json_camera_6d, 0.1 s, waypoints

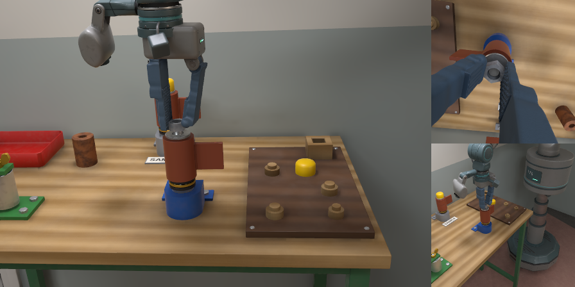R -72 -36 740, 5 93 38, -97 -5 25, 23. Camera 399, -5 -92 -39
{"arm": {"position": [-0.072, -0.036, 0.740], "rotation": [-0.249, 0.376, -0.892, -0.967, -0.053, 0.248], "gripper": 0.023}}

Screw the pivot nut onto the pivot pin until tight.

{"arm": {"position": [-0.068, -0.038, 0.744], "rotation": [-0.705, 0.305, -0.640, -0.707, -0.234, 0.668], "gripper": 0.000}}
